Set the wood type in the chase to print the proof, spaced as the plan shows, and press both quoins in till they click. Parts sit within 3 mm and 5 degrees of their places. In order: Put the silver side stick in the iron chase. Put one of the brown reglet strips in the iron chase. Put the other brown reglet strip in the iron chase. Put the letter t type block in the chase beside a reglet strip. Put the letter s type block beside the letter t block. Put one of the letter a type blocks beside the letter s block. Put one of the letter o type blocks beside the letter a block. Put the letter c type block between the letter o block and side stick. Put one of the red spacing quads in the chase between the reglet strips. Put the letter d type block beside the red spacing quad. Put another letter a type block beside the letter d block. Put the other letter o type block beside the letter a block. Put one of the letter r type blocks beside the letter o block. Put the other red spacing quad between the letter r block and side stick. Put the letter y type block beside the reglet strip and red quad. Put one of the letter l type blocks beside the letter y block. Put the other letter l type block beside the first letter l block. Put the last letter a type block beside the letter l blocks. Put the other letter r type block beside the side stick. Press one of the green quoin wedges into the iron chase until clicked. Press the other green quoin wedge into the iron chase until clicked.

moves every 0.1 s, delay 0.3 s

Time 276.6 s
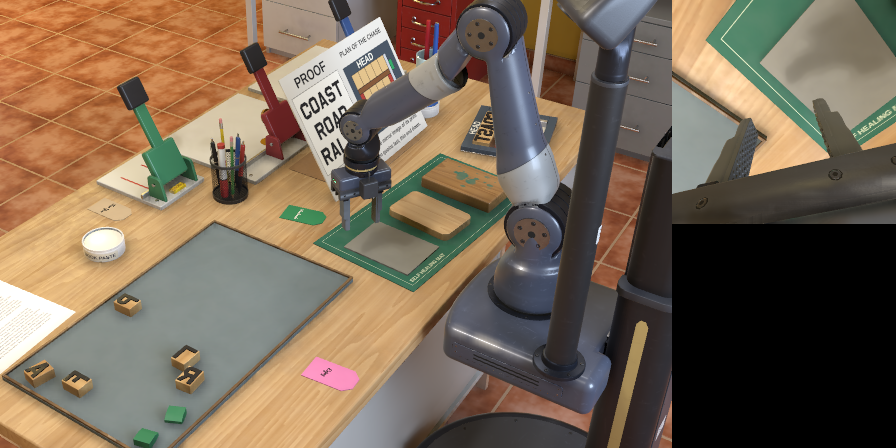C536 R509781635501600500589499545055e565662613

R455503456500491500500
R454503455500491500500
R455503455499491501500
R455503454499491501500
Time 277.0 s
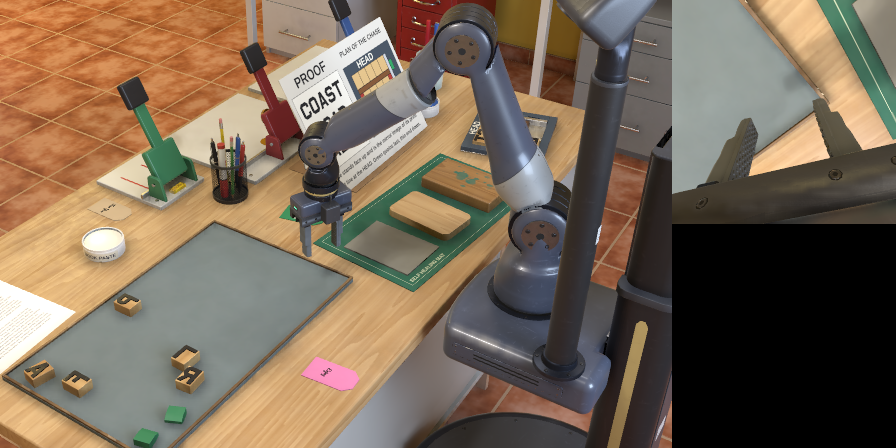C536 R489783615501600501582499557055e553666607

R455503455499491501500
R455504455499491501500
R455504454500491500500
R455504454500491500500
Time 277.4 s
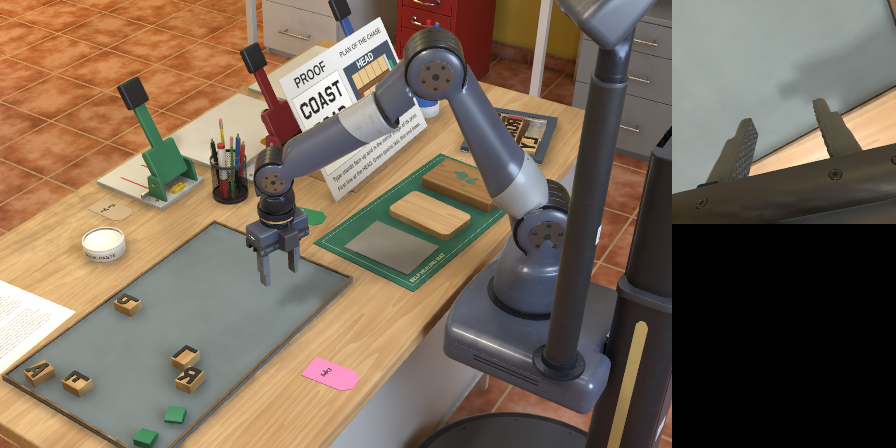C536 R472784597501600500574499567055e540675598

R456504455499491501500
R458504457499491501500
R463504462500492501500
R468503468500493501500
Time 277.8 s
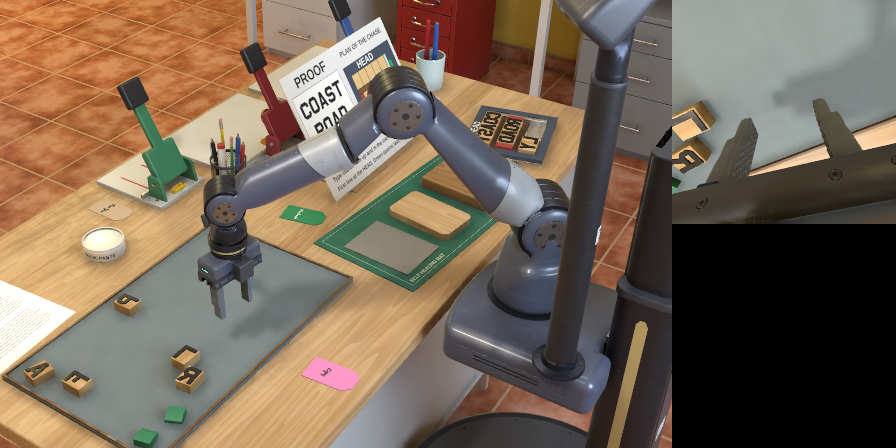C536 R450786575501600500563499577055e527688589

R478501478499495501500
R487501487
R495500494500499500500
hold
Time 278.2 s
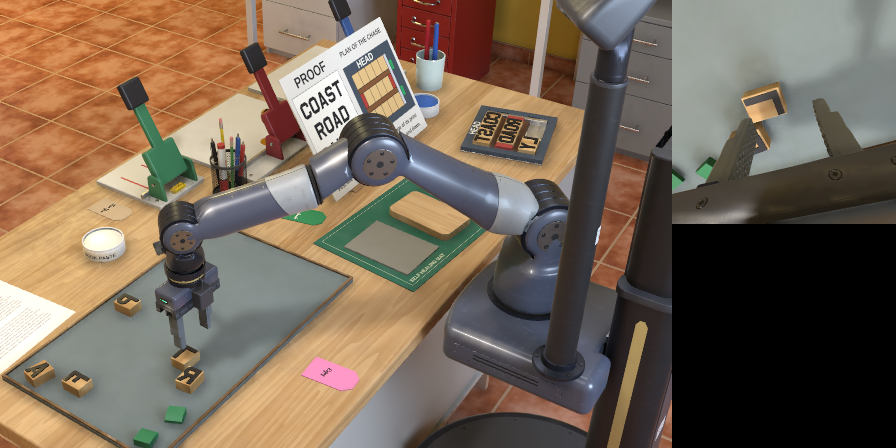C536 R439788563501600500556499583055e518704581

hold
hold
hold
hold
R501498501
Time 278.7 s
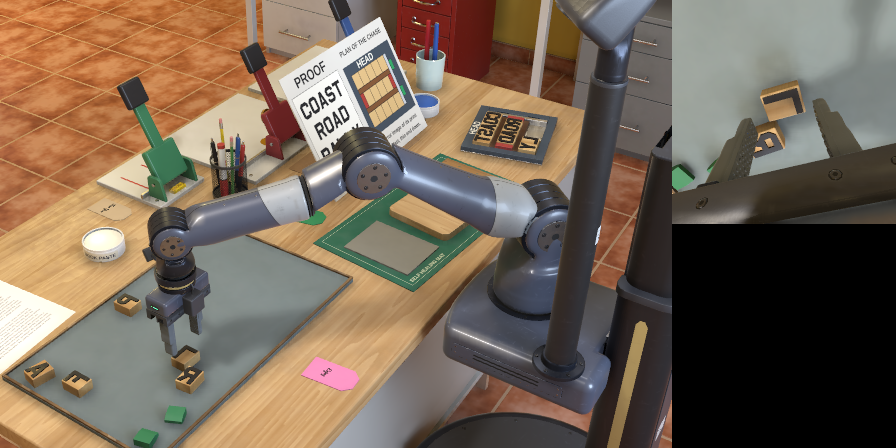C536 R437788561501600500555499583055e516706580

hold
hold
R501499501
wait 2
R501504500499500501495
R501510500
R501513500
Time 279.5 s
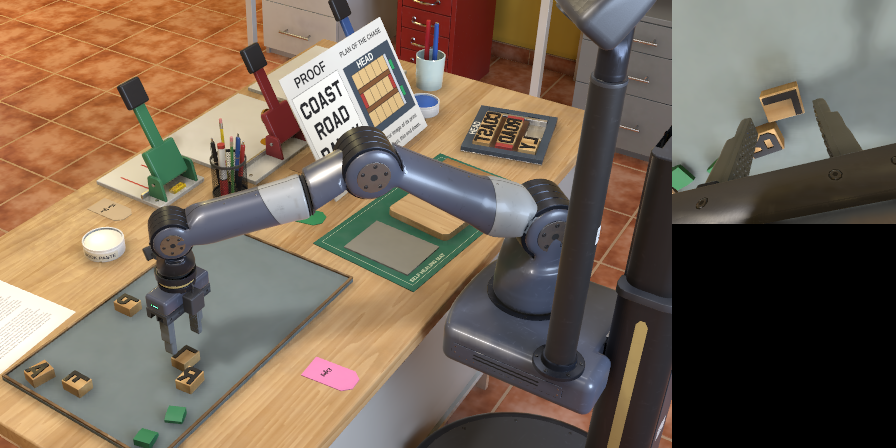C536 R437788561501600500555499583055e516706581

R501514500
R501512500
R501509500
R501505500
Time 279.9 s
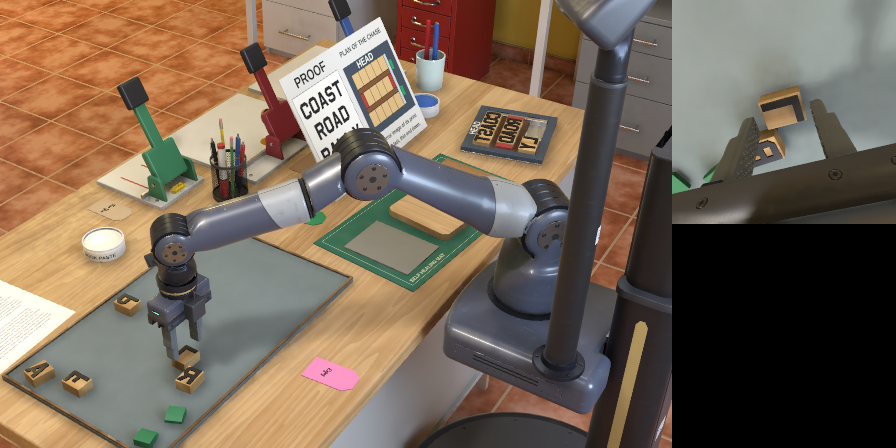C536 R437794561500600500556500583050e516708581

R501503500
hold
hold
R501499500500500501485
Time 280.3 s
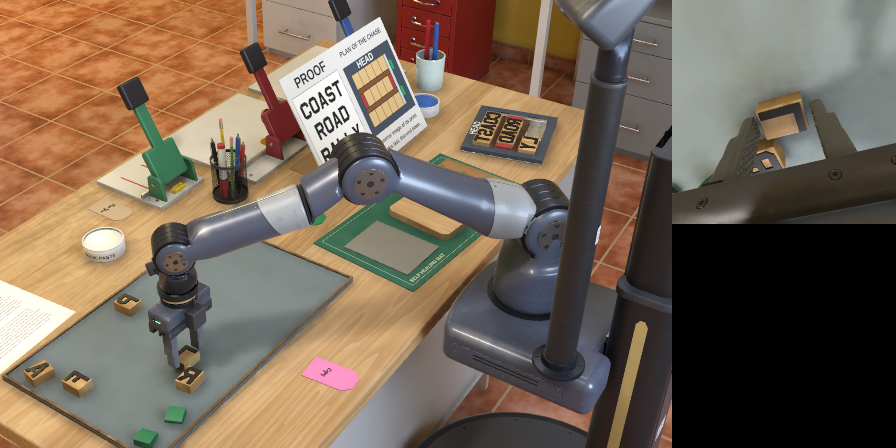C536 R437797561500600500555500583050e515709580

hold
R501499500500500500500
hold
hold
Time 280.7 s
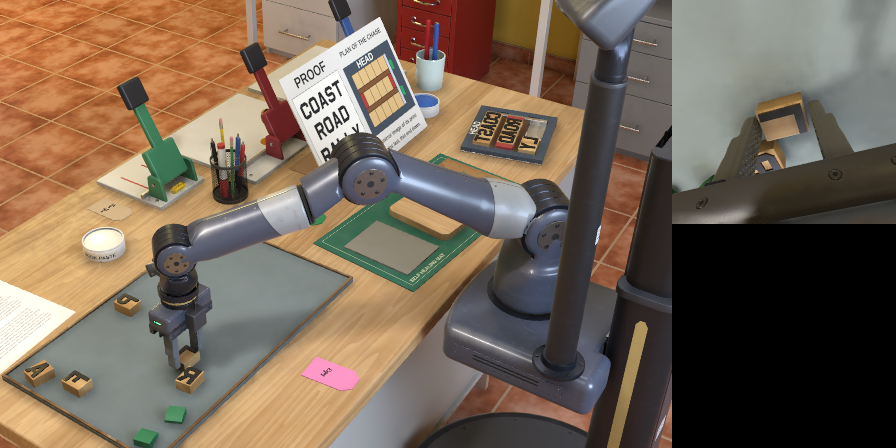C536 R437797561499600500555501583041e515709580

hold
R501493501
R501486501
R502478501
R505473504500501500500
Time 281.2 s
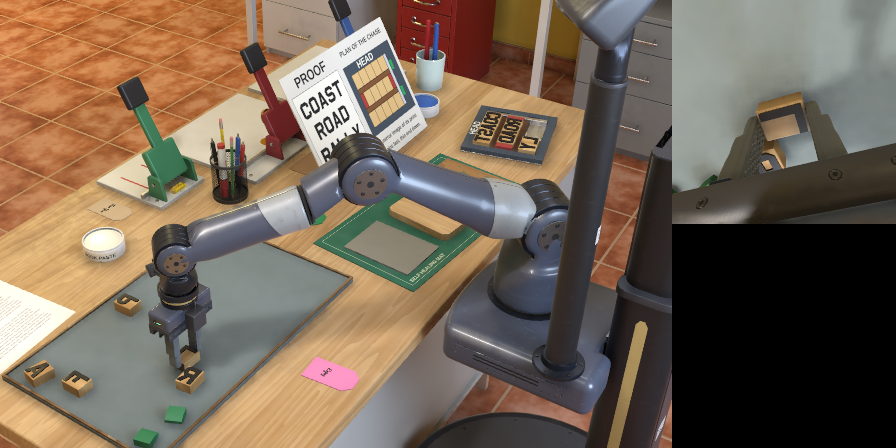C536 R437796561500600500555500583041e515709580

R514474513500503500500
R523477523500505500500
R530483530500506500500
R533489535500506500500
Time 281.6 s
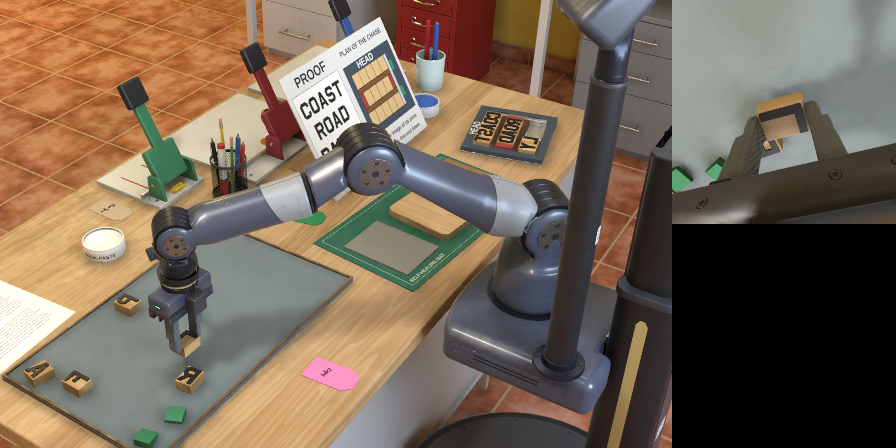C536 R441785565499600500558501581041e519701582

R538493539500507499500
R541495542500508499500
R543496544501509500500
R543497544501509500500
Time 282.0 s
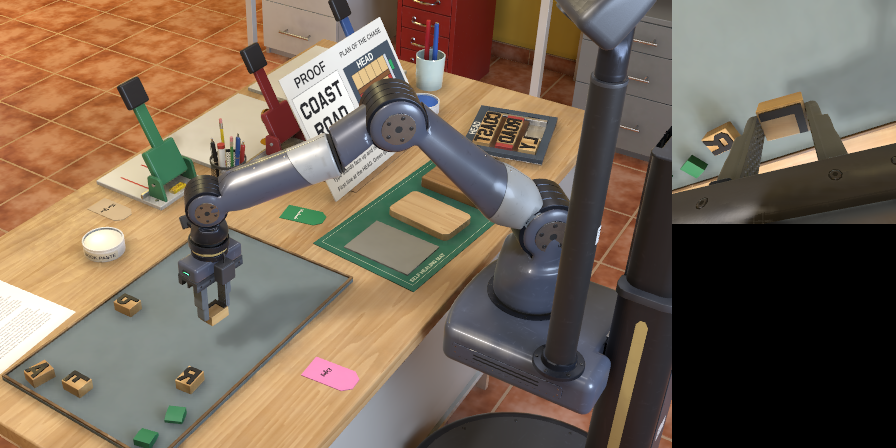C536 R456781581500600499566501575041e530685590

R543497544500508499500
R543498545500508499500
R543498545500508500500
R543499544501509500500
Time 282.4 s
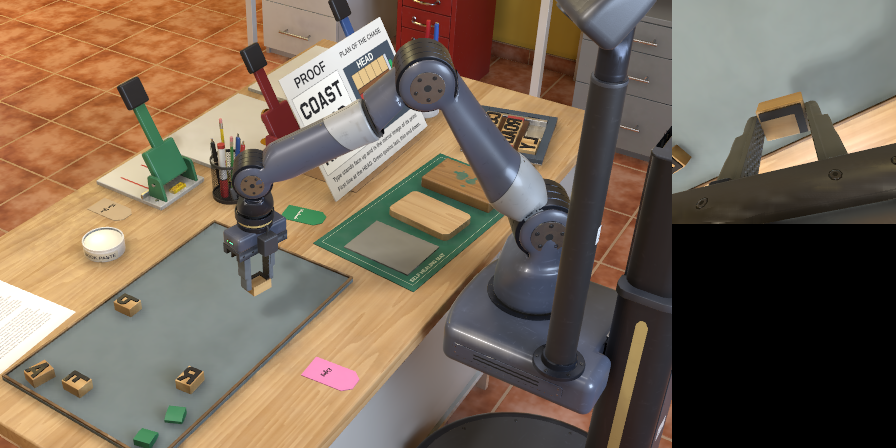C536 R472780598499600500574501567041e542673599

R544499545501509499500
R543499545500508499500
R543499545500508500500
R543499544501508500500
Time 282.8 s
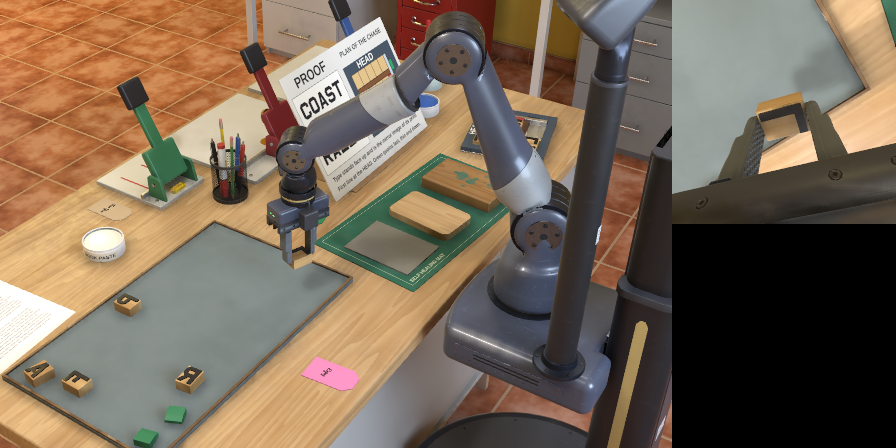C536 R490779618500600500582500557041e555666607

R543499545501509500500
R543499545500509499500
R543499545500508499500
R542500544501508499500
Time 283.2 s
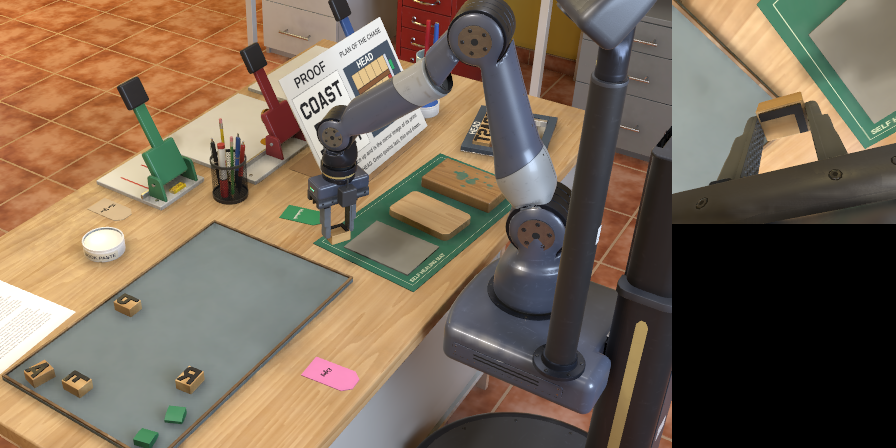C536 R509779637499600500589501546041e566662613

R543500545501509500500
R542499546501508500500
R542499546501508499500
R542500545501508499500
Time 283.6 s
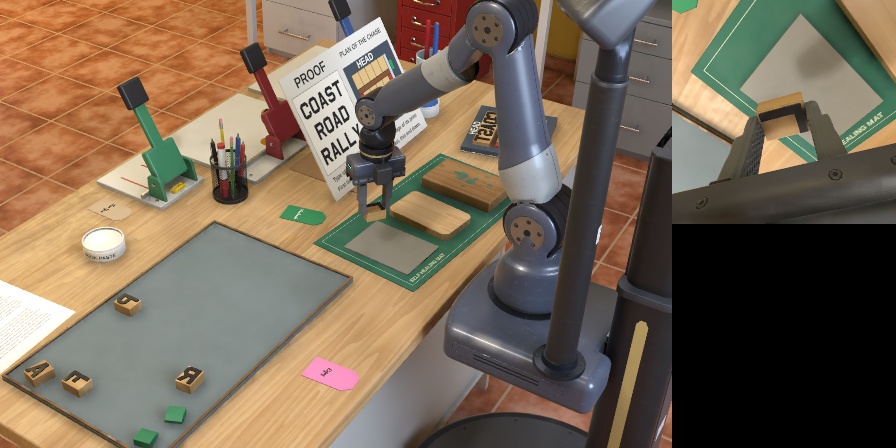C536 R527779657499600499594501533041e574660618

R542500545500509499500
R542499545500509499500
R542500545501508499500
R542500546501508500500
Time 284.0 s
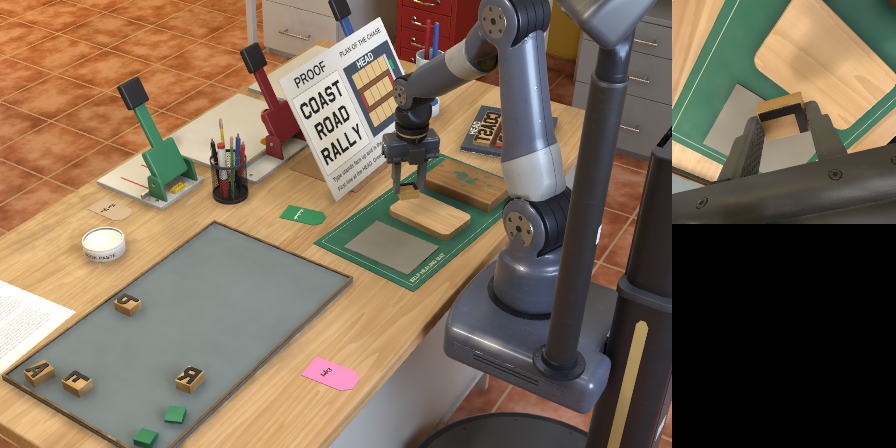C536 R546779677499600500598501521041e579661626

R541500546500508500500
R542501545500508499500
R543501546501508499500
R542501545501508499500
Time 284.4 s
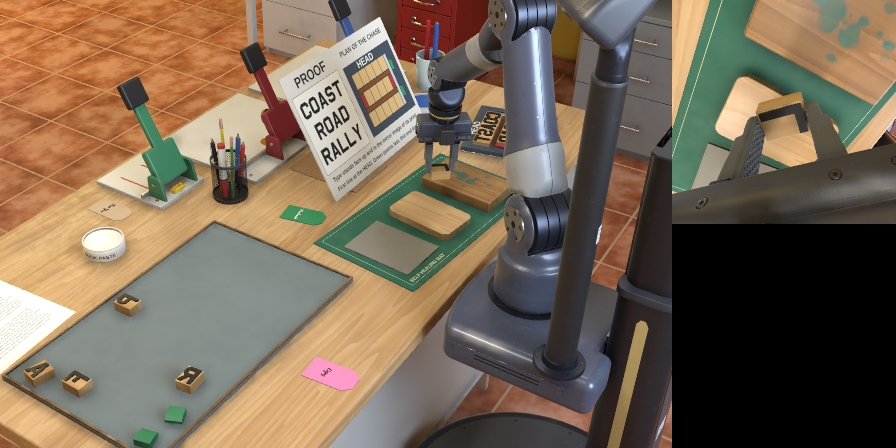C536 R564779696499600499600501508041e584664636

R543502546500509499500
R542502545500509500500
R541503544501508500500
R541503544501508499500
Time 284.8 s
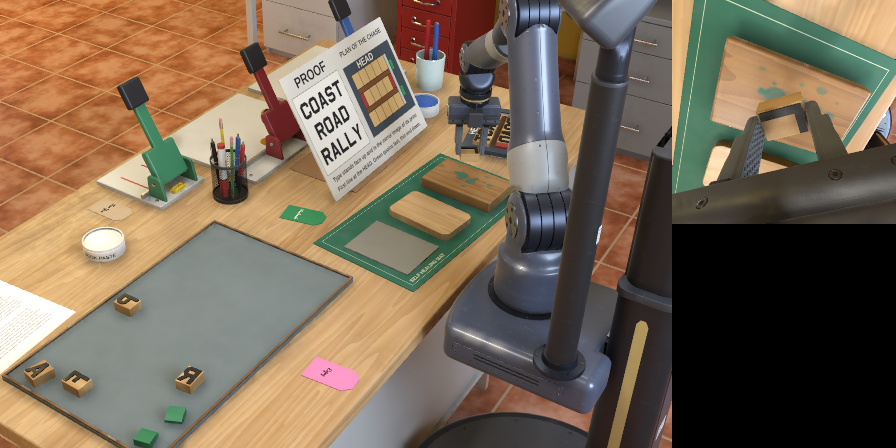C536 R585780719500600499600500494041e591670649

R542504545501509499500
R542505544501509500500
R542506544500509500500
R540507542500508500500
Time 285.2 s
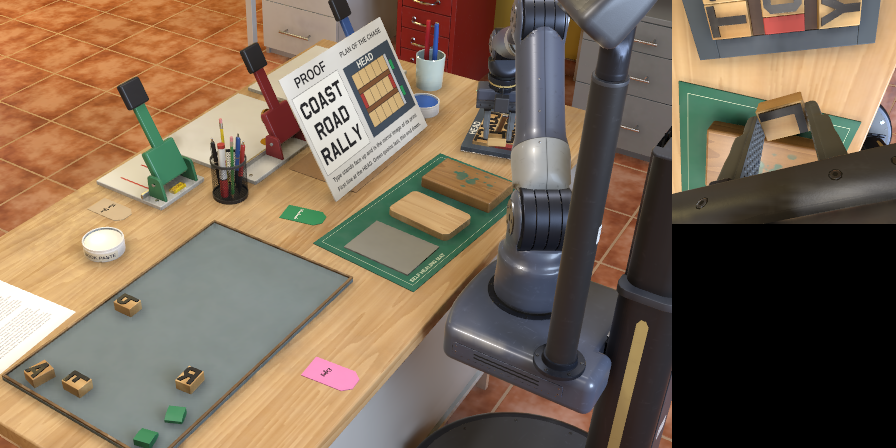C536 R601782736500600500598500482041e599681662

R535508537501507500500
R529508530501506500500
R519506520501504499500
R511504512501502499500
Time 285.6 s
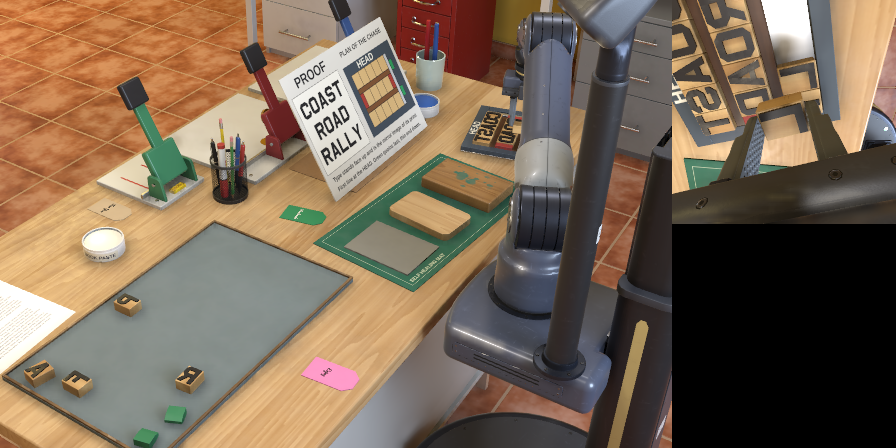C536 R619785754499600500596501470041e608697675

R505501505
hold
hold
hold
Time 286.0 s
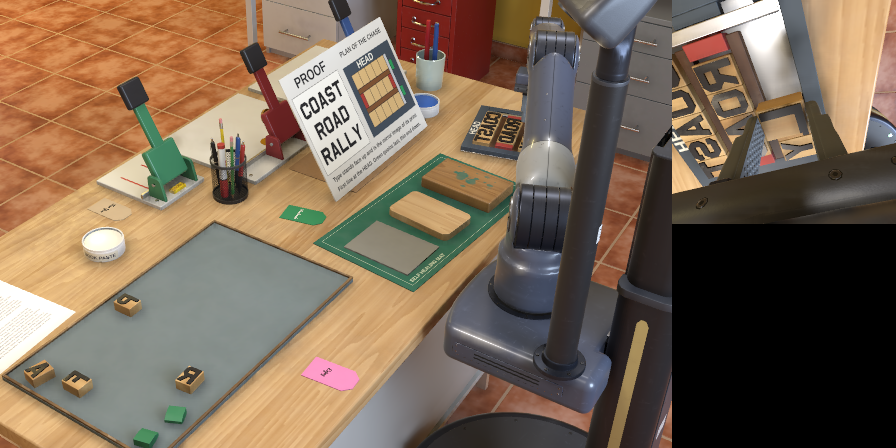C536 R625788760500600500594500467041e611706680

hold
hold
R498499498
hold
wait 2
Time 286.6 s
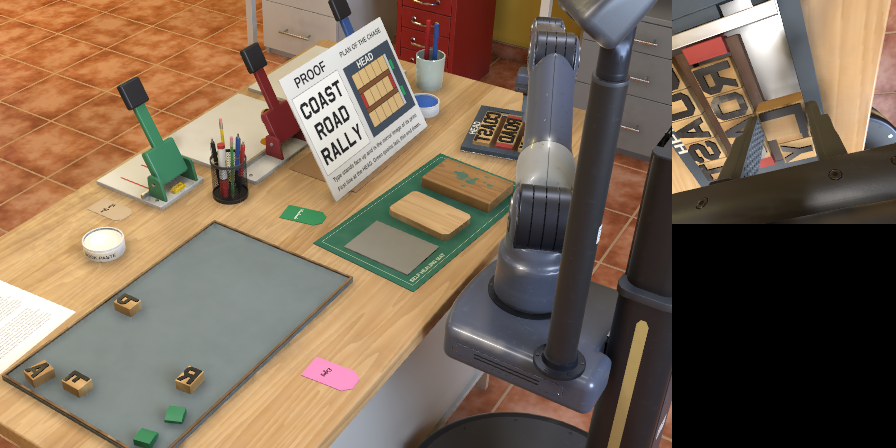C536 R624788760500600500594500467041e610706679

R500500499498501497500
R500502500497501493500
R500503501497500492500
R500503500497500493500
R500503500499500495500
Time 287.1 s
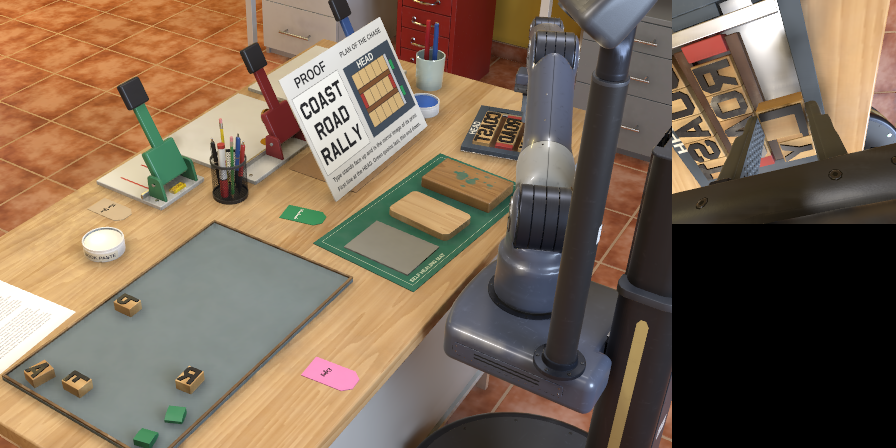C536 R624788760505600498594495466041e609707680

R500504499
R500505499500500499500
R500508499
R500509499
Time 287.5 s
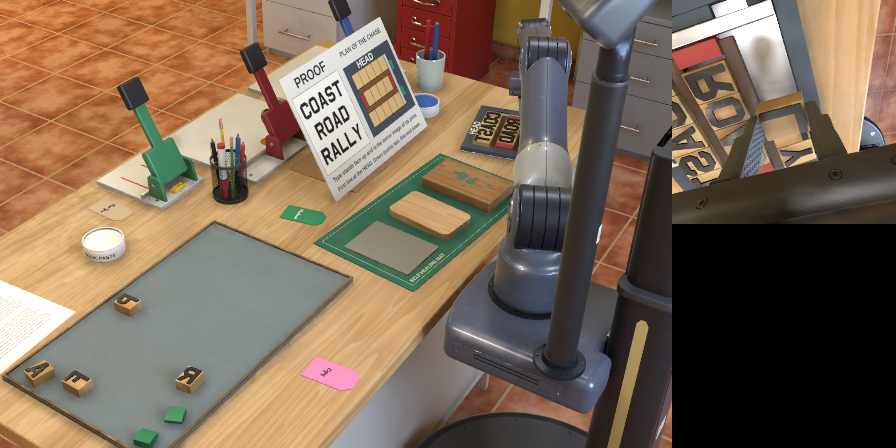C536 R624790761512599496593487466041e607709682

R500509499
R499505500
R497502500500500501500
R497501500501500504500
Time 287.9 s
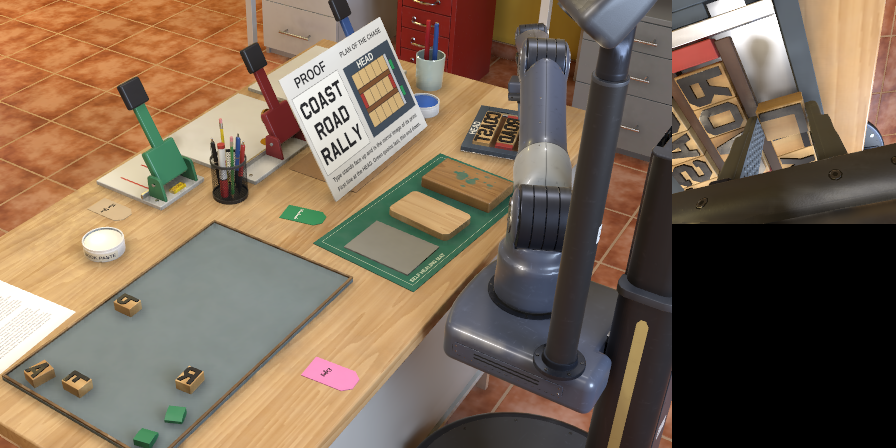C536 R624793761513599495593487466041e607711683

R499501499503500507500
R500503499504500509500
R500505498503500508500
R499505497501500505500
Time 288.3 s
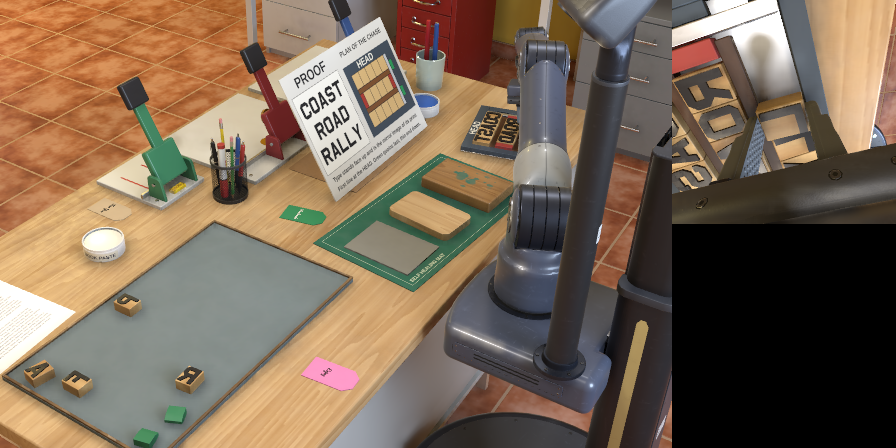C536 R624795761507600497594492466041e608711682

R499504497
hold
hold
hold
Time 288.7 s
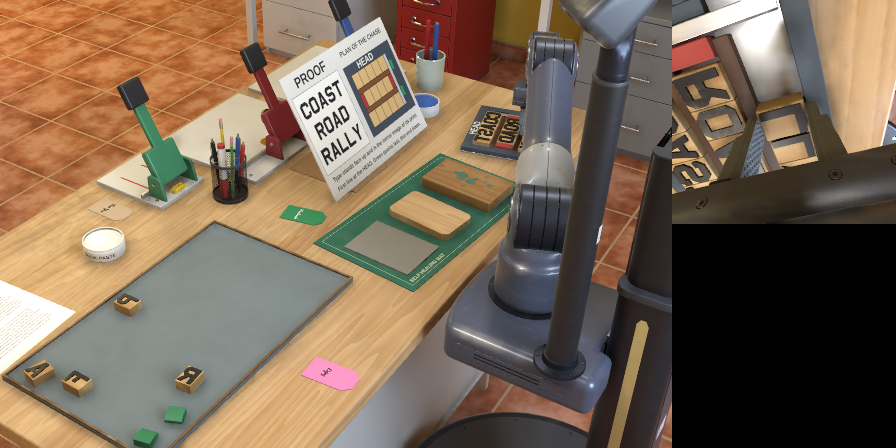C536 R624797760499600500594501466041e611710681

R499500499500500500510
R499500499500500500505
hold
R499499499
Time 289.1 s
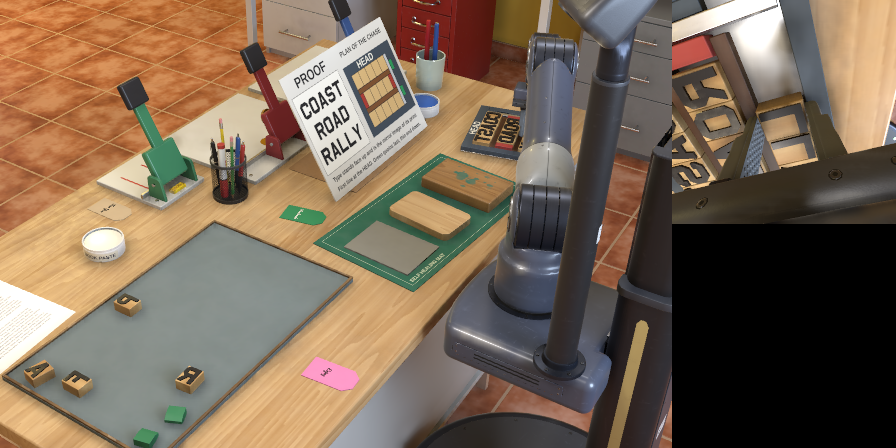C536 R624797760499600500594501466042e611710682

hold
hold
hold
hold
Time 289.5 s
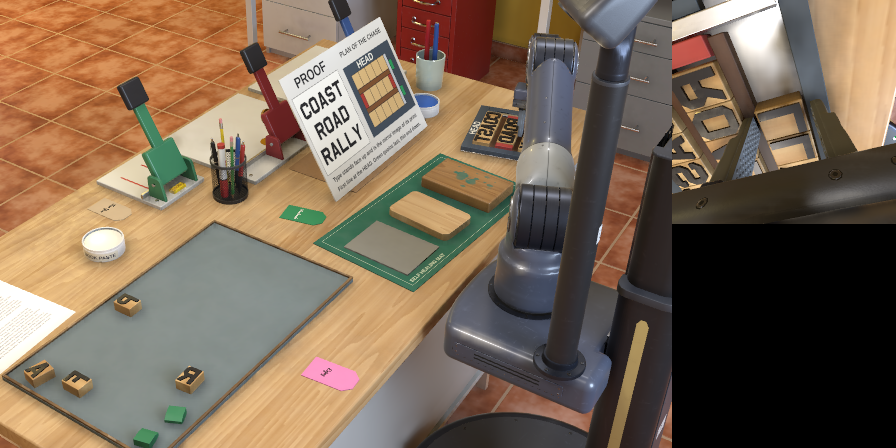C536 R624798760499600499594500466046e611710681

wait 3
R500493499
R499487499
R495480496
R489478492501498500500
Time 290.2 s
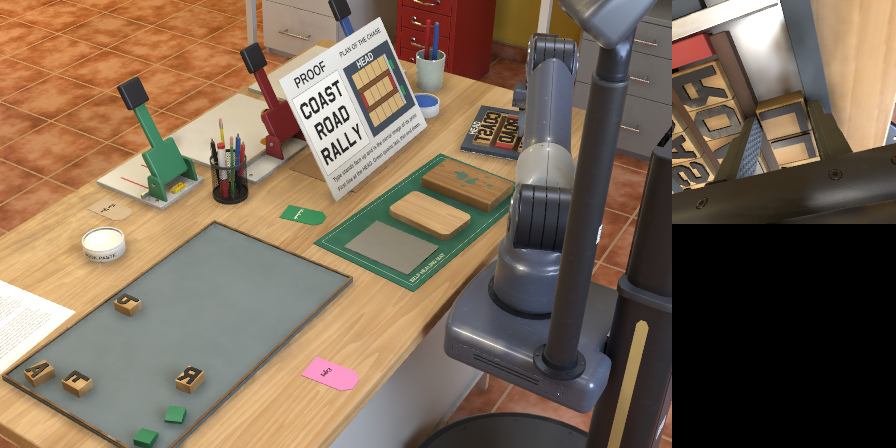C536 R624796760499600499594501466046e611710681

R476480484500496500500
R464484477500494500500
R454488471500493500500
R450492468500492500503
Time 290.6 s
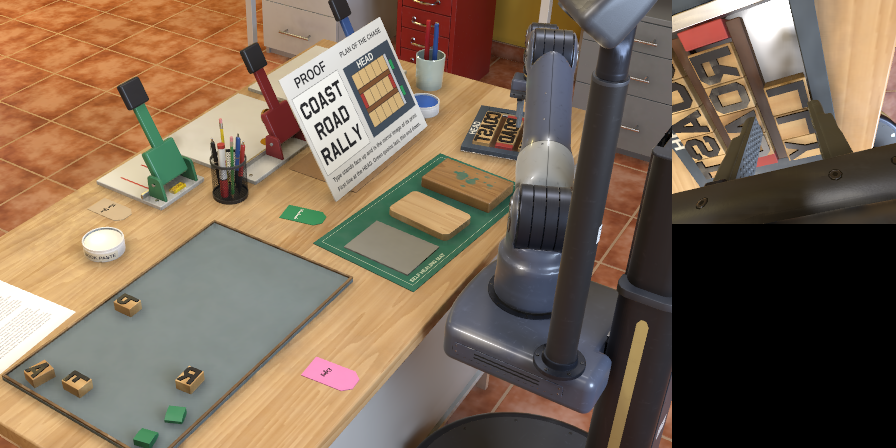C536 R616788755499600500595501470046e608701677

R447494467500491500500
R448494467500492500500
R449494467499492500500
R448494466499491501500
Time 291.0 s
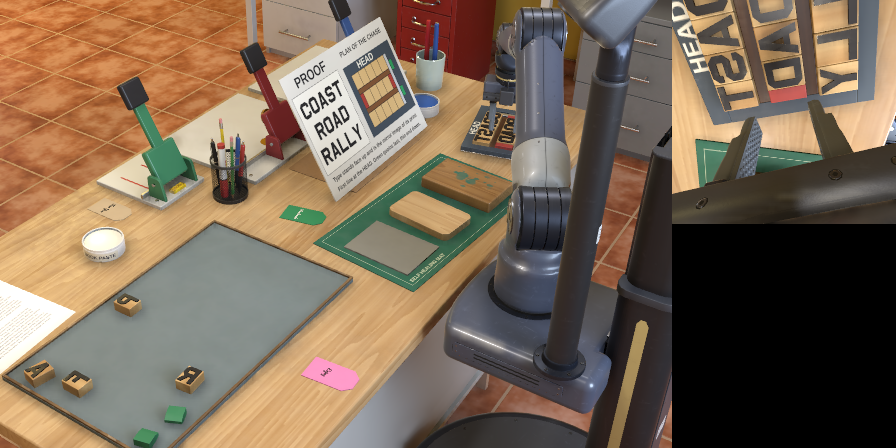C536 R597785743500600500598500481049e597687668

R450494468500492501500
R449494468500492500500
R449496468500492500503
R448497467500491501500
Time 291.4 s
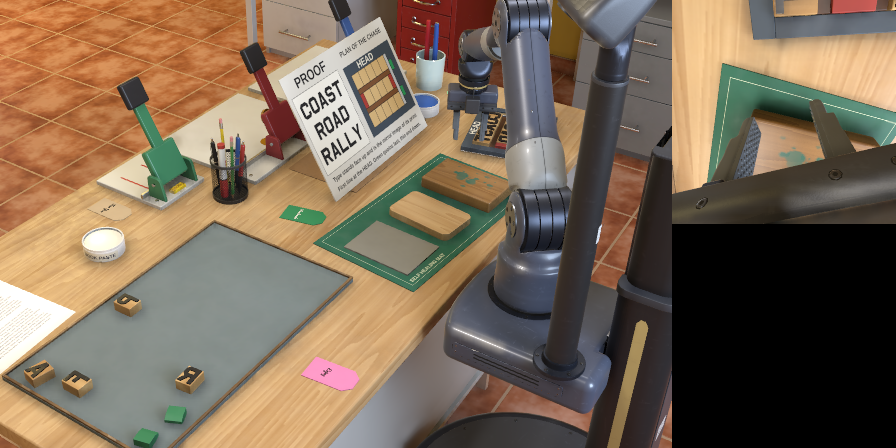C536 R572782727500600500600500495049e587678658

R449497467499491501500
R449498468499492500500
R449498469500492500500
R449499467500491501500
